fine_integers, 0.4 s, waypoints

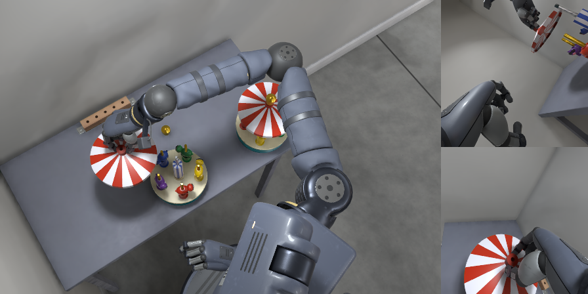R 533 -44 1061, -12 20 -97, 84 54 1, 9, tips 15 29 124, 15 62 125, 7 45 62, -10 42 56, -22 42 51. L 240 44 931, 51 61 -60, -63 -21 -75, 25, tips 16 -19 107, 17 -75 107, 6 -43 74, -10 -40 66, -21 -39 59. Base. Camera 104 154 2216, 19 -30 -94, -77 -63 4
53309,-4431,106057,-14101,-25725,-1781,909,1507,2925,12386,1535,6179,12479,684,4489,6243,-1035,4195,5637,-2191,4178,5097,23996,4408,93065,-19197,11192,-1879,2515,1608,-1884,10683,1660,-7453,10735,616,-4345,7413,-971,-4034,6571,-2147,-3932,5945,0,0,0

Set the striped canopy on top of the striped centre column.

43699,-12203,109045,-11704,-26694,-1381,0,1686,4929,11740,1819,4292,11748,681,4496,6243,-1055,4212,5622,-2135,4111,5082,23986,4392,93057,-19189,11192,-1874,2578,1609,-1956,10682,1661,-7441,10730,617,-4359,7361,-974,-4047,6573,-2130,-3931,5949,14,0,0
